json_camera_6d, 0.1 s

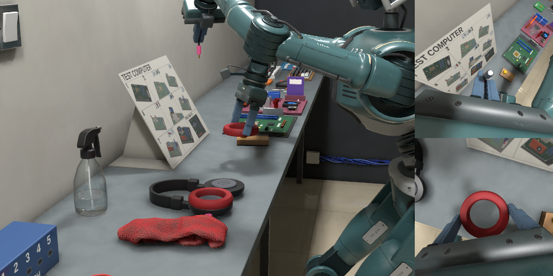R 94 -32 1677, -28 94 18, -27 -25 93, 99. L -24 -281 1661, -17 59 79, 96 -8 26, 4. Base. Camera 510, -1 -97 -26
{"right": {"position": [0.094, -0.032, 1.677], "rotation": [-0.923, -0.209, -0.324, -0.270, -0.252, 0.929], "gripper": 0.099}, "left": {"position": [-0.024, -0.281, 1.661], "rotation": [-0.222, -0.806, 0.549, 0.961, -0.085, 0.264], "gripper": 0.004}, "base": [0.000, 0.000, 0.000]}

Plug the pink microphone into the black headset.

{"right": {"position": [0.094, -0.017, 1.623], "rotation": [-0.898, -0.184, -0.398, -0.353, -0.238, 0.905], "gripper": 0.080}, "left": {"position": [-0.024, -0.280, 1.661], "rotation": [-0.222, -0.807, 0.548, 0.961, -0.085, 0.264], "gripper": 0.000}, "base": [0.000, 0.000, 0.000]}
